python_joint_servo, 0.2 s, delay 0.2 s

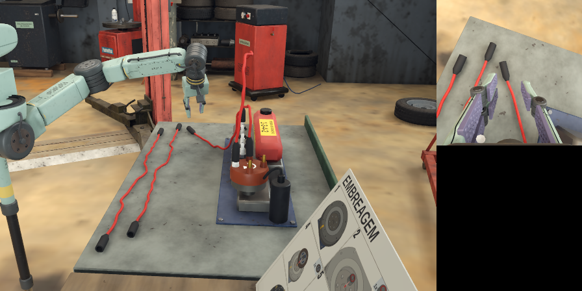R joints -71 106 83 76 -74 -108 -109, 705 421 113, -8 49 -87, 95 31 8, 38. Torso joints 610. Base. Camera 869 -1044 573, -5 92 -38, 100 6 1
arm.servo_j([-1.240, 1.848, 1.440, 1.334, -1.294, -1.882, -1.909])
arm.gripper.move(0.038)
torso.move(0.610)
base.move(0.000, 0.000, 0.000)

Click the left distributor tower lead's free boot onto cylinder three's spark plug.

arm.servo_j([-1.157, 1.853, 1.566, 1.073, -1.364, -1.909, -1.944])
